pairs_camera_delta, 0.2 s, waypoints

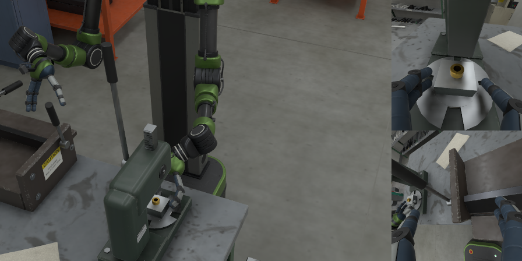R -489 -85 1768, 12 99 0, -84 10 53, 126, tips 0 -75 146, 12 74 147, -12 74 147. L -116 211 1681, -33 90 -29, -92 -24 30, 85, tips 0 52 145, 12 -50 147, -12 -51 147. Camera 1320, -1 -77 -64

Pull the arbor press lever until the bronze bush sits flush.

R: position x=+0 y=+0 z=+0 rotation rx=-0.1 ry=+0.0 rz=+0.0 | L: position x=+16 y=-45 z=+12 rotation rx=-0.4 ry=+0.2 rz=+0.5 grip=-19 thumb thumb_x=+0 thumb_y=-13 thumb_z=+1 index index_x=+0 index_y=+12 index_z=+0 middle middle_x=+0 middle_y=+12 middle_z=+0
